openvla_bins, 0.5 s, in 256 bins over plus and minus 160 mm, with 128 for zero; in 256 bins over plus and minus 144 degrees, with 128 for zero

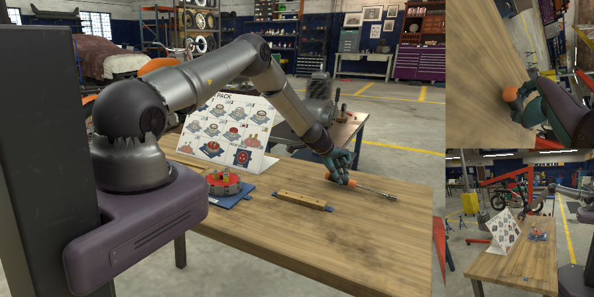R 408 103 1061, 42 91 3, 57 -29 77, 27, tips 16 25 124, 23 67 125, 6 67 125, -10 41 58, -22 41 52. Base. Camera 489, 0 -94 -34

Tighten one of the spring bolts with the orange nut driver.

151 78 93 128 128 128 32 128 128 128 128 128 128 128 128 128 127 129 127 128 128 128 128 128 128
